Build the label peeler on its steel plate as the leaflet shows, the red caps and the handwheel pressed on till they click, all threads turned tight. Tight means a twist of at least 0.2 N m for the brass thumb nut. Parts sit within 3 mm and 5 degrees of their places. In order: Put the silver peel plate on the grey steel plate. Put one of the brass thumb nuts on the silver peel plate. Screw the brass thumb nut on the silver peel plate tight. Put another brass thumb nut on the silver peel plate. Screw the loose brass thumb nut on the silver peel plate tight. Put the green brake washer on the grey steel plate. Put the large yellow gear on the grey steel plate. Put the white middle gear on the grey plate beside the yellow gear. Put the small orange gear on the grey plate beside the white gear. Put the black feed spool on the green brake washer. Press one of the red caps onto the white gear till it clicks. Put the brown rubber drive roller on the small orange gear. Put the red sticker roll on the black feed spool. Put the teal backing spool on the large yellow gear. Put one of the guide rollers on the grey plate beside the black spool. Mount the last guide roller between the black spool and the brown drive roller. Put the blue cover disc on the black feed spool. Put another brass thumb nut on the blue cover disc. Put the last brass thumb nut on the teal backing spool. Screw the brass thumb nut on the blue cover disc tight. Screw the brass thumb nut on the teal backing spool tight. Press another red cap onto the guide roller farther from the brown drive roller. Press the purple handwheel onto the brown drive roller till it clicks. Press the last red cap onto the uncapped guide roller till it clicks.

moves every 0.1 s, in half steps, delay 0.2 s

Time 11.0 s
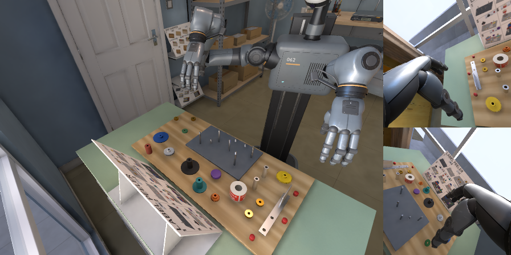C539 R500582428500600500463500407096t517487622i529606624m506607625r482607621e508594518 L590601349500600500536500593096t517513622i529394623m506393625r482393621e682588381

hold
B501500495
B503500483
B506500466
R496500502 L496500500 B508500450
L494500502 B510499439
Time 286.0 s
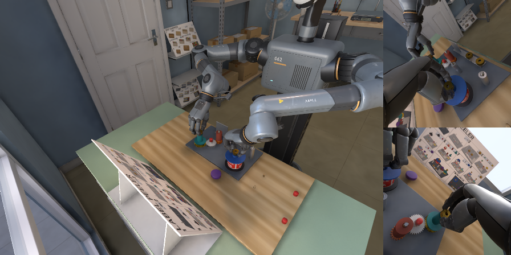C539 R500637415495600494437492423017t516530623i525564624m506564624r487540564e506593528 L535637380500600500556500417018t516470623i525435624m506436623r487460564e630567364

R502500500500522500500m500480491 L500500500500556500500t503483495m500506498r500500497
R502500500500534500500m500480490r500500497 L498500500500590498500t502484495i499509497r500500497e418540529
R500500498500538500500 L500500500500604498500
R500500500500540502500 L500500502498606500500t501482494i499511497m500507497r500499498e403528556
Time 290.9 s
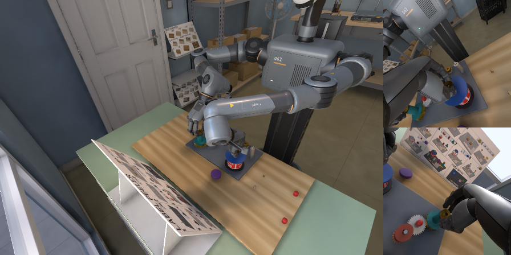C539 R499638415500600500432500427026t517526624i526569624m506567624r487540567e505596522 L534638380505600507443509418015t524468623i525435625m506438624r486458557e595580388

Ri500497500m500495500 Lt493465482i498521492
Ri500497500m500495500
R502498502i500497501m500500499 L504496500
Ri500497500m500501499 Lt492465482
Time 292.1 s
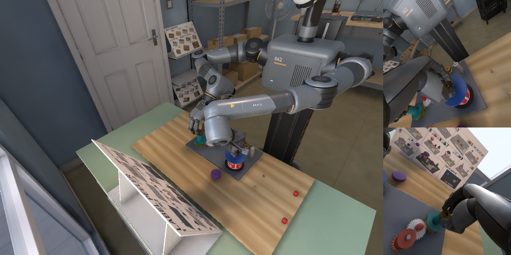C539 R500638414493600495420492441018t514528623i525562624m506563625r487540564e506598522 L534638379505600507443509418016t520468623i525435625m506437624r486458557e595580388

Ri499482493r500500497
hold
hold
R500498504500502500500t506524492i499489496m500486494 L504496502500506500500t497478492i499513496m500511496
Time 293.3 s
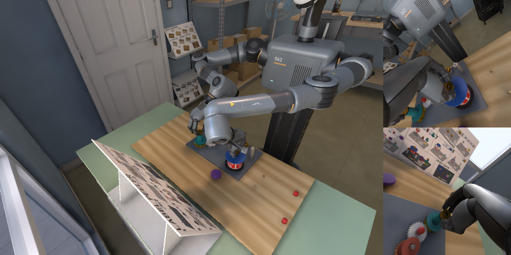C539 R500637415493600496412492454024t513525623i525565625m506566625r487540561e505600517 L534637379504600505441507420024t519473623i526431625m506433624r486458557e595580388

R502464496500498500500t502499500m500502499 L506498500496422504500t498497500i500503500m500503500r500501508
R503464488500496500500t502494500i501506500m500506499r500500502 L504498498500404502500t499495500i500505500
R505474480502494500500i501506500m500507500r500500501 L504500498504406500500i500505500m500505500e583480445
R503484478504484498500m500506500 L504500498512440501500t500496500i500505500m500504500
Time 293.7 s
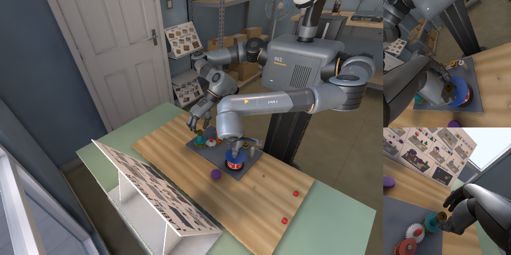C539 R500633414493600496412492453033t516522623i526572625m506571625r487540566e505599517 L534637380500600498475499403029t517476623i526430625m506430624r487459564e606575376

R501492478504474496500 L502500496518478503500t500497500i500505500m500504500
R500496474504468496500 L498502498514496501500t500497500i499505500m500499500
R502496466504464496500 Lt501500500i500501500m500501500
R504498462504464494500 Lt502485496i499507498m500508497r500500498
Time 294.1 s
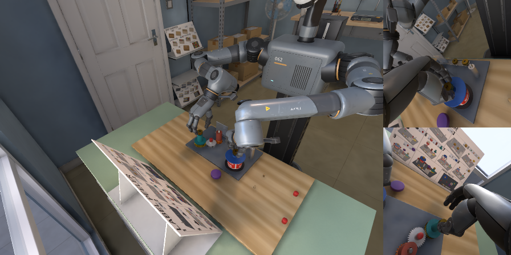C539 R501630409496600498420495441045t517516623i526577624m506578624r487540566e505597514 L535637380499600507511507401021t517472623i525436625m506434625r487460567e618574368

R506500464502468494500 Lt503470488i499515494m500515493r500500497
R502500472502476496500 Lt504466485i499518493m500517492
R501500482502484498500 L498500500500504500500t503473490i499514495m500513495r500500497
R502500492 L498498500500516500500t503472489i499515495m500514495r500500497
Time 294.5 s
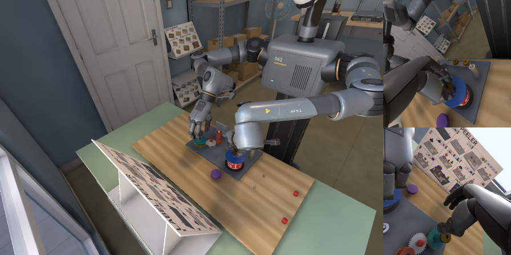C539 R502629402500600500437500423045t517516623i526577624m506578624r487540566e504597511 L535637380500600508511508401017t517470623i525437625m506435624r487459565e618575368

L498500500500526500500t503469486i499517493m500515493
L498500500500532500500t504465483i498519492m500518491r500500497
L498500502500536500500t503464482i498521491
L498500502500536500500r500500497
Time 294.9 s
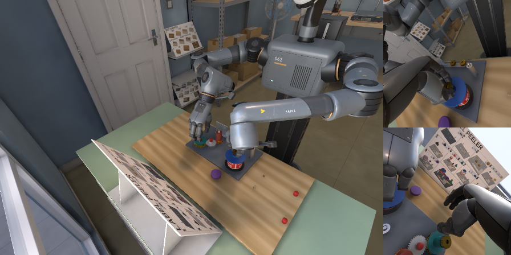C539 R502629400500600501441501420045t517516623i526577624m506578624r487540566e504596509 L535637379501600508498508400017t518469623i525437625m506435624r487459562e614576370

L498498502500534500500t501465483i498519492r500499497e460500530
L498498502500522500500
hold
Lt499466483m500518491r500499499
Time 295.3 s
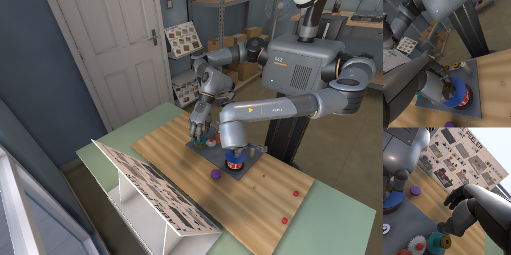C539 R502629400500600501440501420045t517516623i526577624m506578624r487540566e504596509 L535637379502600508474508404015t521468622i525438624m506436624r487459558e606578376

hold
Lt499473489i499514495m500514494
L498498502500502500500t499491497i500505498m500505498
L498498502500504500500t500501500i500499500m500499500r500501501
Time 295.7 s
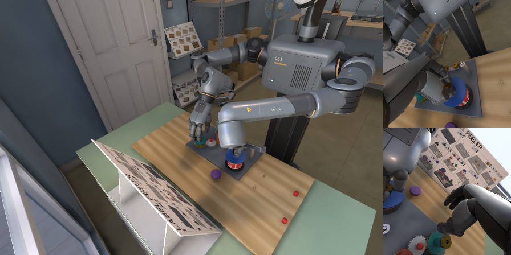C539 R502629400500600501440501420045t517516623i526577624m506578624r487540566e504596509 L535637379503600508473508404015t521468622i525438624m506436624r487458557e605578377

Lt500501500i500499500
Lt499501500i500499500m500498500
Lt499501500i500498500m500498500
Lt498505500i500495500m500495500r500500501
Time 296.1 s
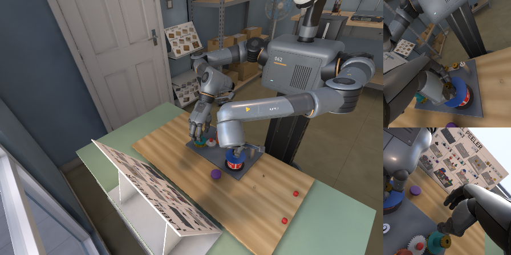C539 R502629400500600501440501420045t517516623i526577624m506578624r487540566e504596509 L535637379503600508471508405020t522471623i525435624m506434624r487459558e605578377

Lt496507500i501494500m500495500r500501505
L500496502t494507500i500496500m500497500r500501505
L500478500500498500500t496503500r500501506
L502460498t498499500i500501500m500502500r500500505
L506456492500498500500t500494500i500502500
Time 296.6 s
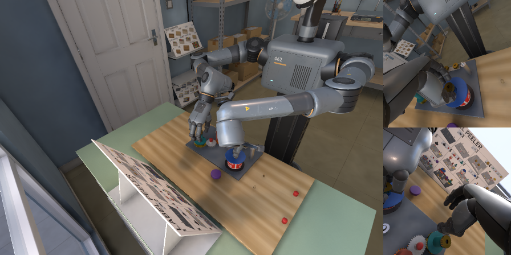C539 R502629400500600501440501420045t517516623i526577624m506578624r487540566e504596509 L535636380503600508471509405032t518478623i526430624m506429624r487460562e605578377

L509466483500494500500t500499500i500501500
L515484475500484500500t500495500i500502500m500503500
R500500498 L518500469500474498500t501486497i499507499m500507498r500500497
L522510461498468498500t500498500i500501500m500501500r500501500e542494471
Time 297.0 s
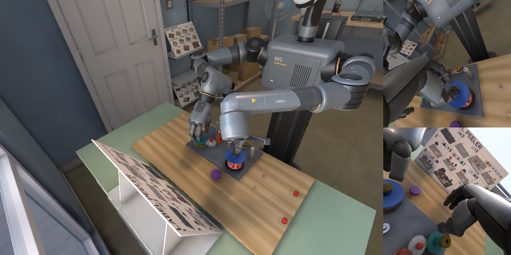C539 R502629400500600500440501420045t517516623i526577624m506578624r487540566e504596509 L536628377502600508475508404027t517475623i526431624m506431624r487460566e607575376

L525516454498466500500t500504501i500498501m500498501r500500501e548494469
L527518452498464500500i500496501e550498469
L529522448498464498500e548504473
L527522448498464500500e551500477
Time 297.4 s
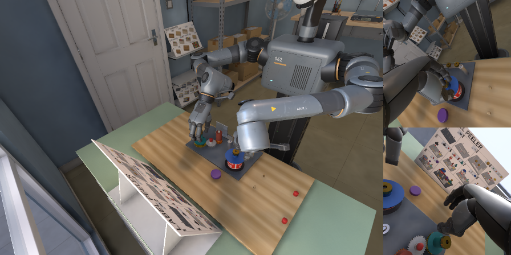C539 R502629400500600501440501420045t517516623i526577624m506578624r487540566e504597509 L541631368501600507499507400023t517472623i525432625m506432624r487460566e616573370

L529522448498464500500
L529520448498464500500
L529520450498464498500
L527520450498464498500
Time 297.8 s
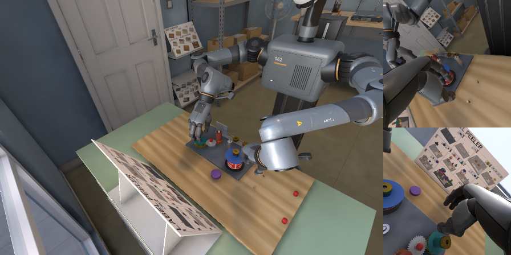C539 R502629400500600500440501420045t517516623i526577624m506578624r487540566e504596509 L547636357500600506526505404027t517475624i525431625m506431625r487460567e627574364

L527520448498464500500
L529522448496464500500e541496490
L529520448496464500500e540490494
L527518450498464500500
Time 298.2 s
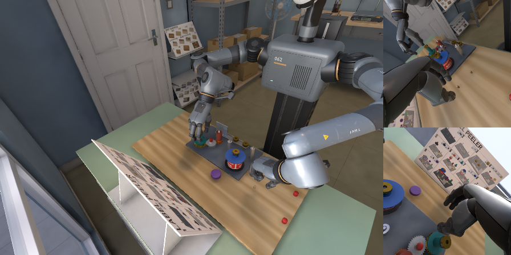C539 R502629400500600500440501420045t517516623i526577624m506578624r487540566e504597509 L553640346500600504552503414027t517475624i525431625m506431625r487460567e636575361

L527520450498464498500
L527522450498464498500
L529522448498464500500
L529520450498466500500
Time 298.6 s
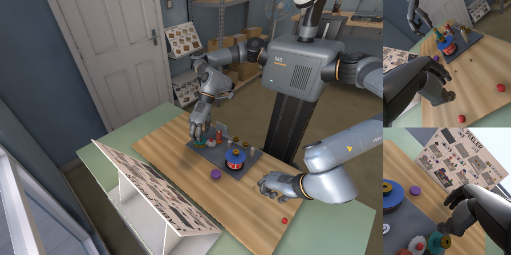C539 R502629400500600501440501420045t517516623i526577624m506578624r487540566e504597509 L559645335500600502573501431027t517475624i525431625m506431625r487460567e644574360

L525518454496468500500
L518514465496476500500
R500500502 L511508477498486500500e504494500
L505504490500492500500
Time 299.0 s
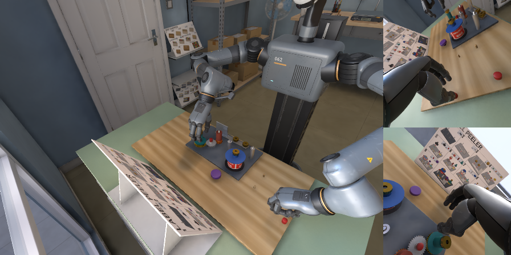C539 R502629400500600501440501420045t517516623i526577624m506578624r487540566e504597509 L565649324500600500588500452027t517475624i525431625m506431625r487460567e651575359

hold
hold
hold
hold
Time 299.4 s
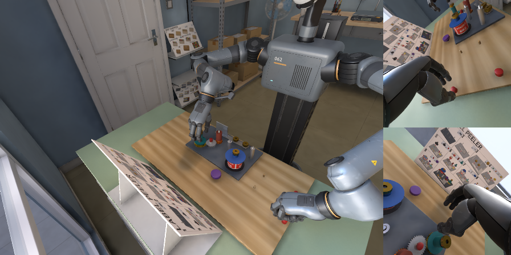C539 R502629400500600501440501420045t517516623i526577624m506578624r487540566e504596509 L566650322500600500590500456027t517475624i525431625m506431625r487460567e652574359

hold
L500500500
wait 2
L500518500
L500532500t500496500i500504500m500503500
L500534500t500494500i499506500m500506500
L500526498
L500516500t500495500i499506500m500506500
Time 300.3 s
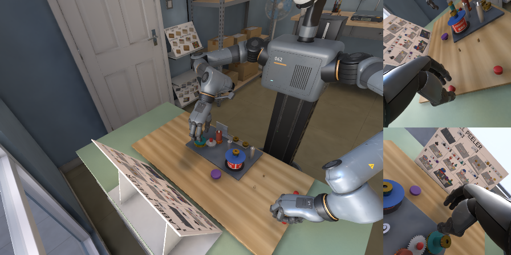C539 R502629400500600501440501420045t517516623i526577624m506578624r487540566e504596509 L566654322500600500590500456026t517475624i525432625m506432625r487460567e651576359

Lt500496500i499506500m500506500
Lt500496500i499506500m500506500
Lt500496500
Lt500494498i500505498m500503498
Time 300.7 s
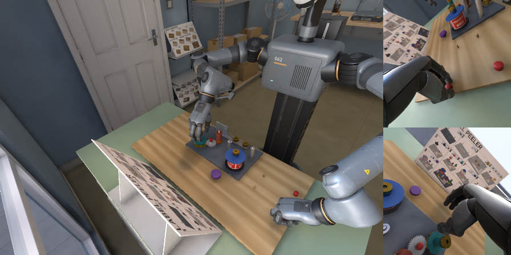C539 R502629400500600501440501420045t517516623i526577624m506578624r487540566e504596509 L566657322500600500590500456012t517468624i525439625m506439625r487460567e650578359

L502500500t502483494i499510496m500507496r500500497
L502486500t503477491i499512495m500511494
L498470508t502480492i499510496m500509495r500500497
L492462539500494500500t502480493i499511496m500510496r500500497
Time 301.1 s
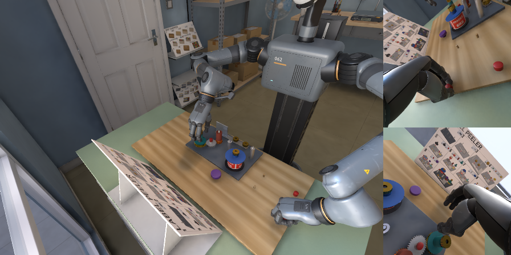C539 R502629400500600501440501420045t517516623i526577624m506578624r487540566e504596509 L566657322500600500590500456008t517466623i524442625m506442624r487460566e650578359

L488462571500486500500r500500497e539448508
L485464593500482500500i499512496r500500497
L484466601500482500500
L482470603500482500500t502483493i499511496m500509495r500500497
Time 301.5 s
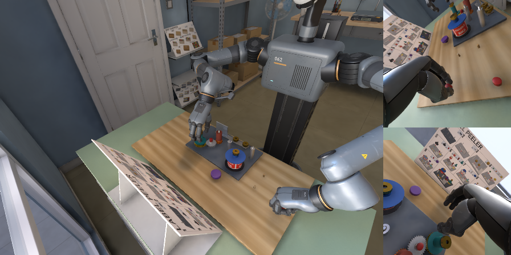C539 R502630400500600501440501420045t517516623i526577624m506578624r487540566e504597509 L564650330500600500592500461006t517465623i524442625m506442625r487460562e656571360

L482470603500482500500t502484494i499509496m500508496e515446517
L482470605502482500500t501486495i499508497r500499497e505442520
L482470603502480500500m500507497
L482470603500480500500t502484495i499509497
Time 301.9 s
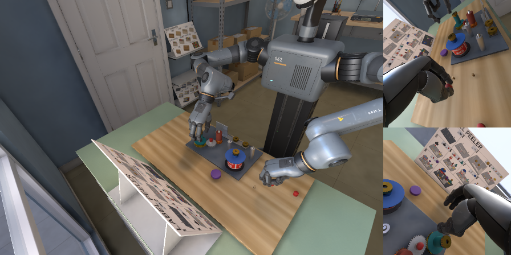C539 R502629400500600501440501420045t517516623i526577624m506578624r487540566e504596509 L561643352500600499596500474006t517465623i524443625m506443624r487459559e661559363

L484470603500480500500t502483494m500508496r500499499
L484474601502480500500
L485480593502480502500r500499499
L488498565502488502500
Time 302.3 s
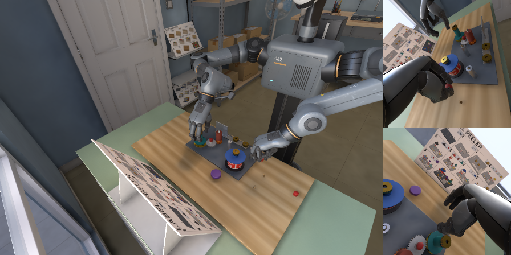C539 R502629400500600501440501420045t517516623i526577624m506578624r487540566e504597509 L557637374501600500599499488006t517465623i524442625m506442624r487458557e660548368

L494512536502494500500
L497512514
L498504502500500502500
hold
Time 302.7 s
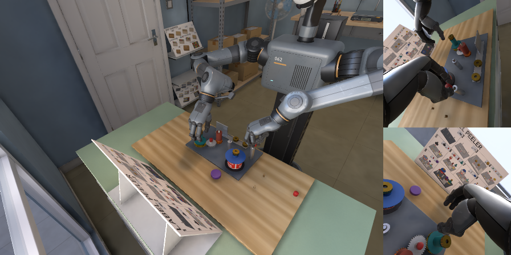C539 R502629400500600501440501420045t517516623i526577624m506578624r487540566e504597509 L554636389501600500600499497006t517465623i524442625m506443624r486457556e657548367

hold
L500504500500500502500
L500508500500498504500
L502510500
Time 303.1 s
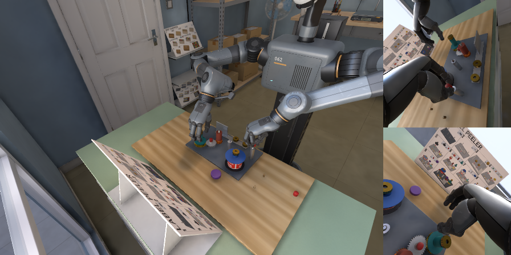C539 R502629400500600501440501420045t517516623i526577624m506578624r487540566e504597509 L554636390500600500600500497006t517465623i524442625m506443624r486457556e657549367

L502514500500500502500
L500516500
L500520500
L500520500
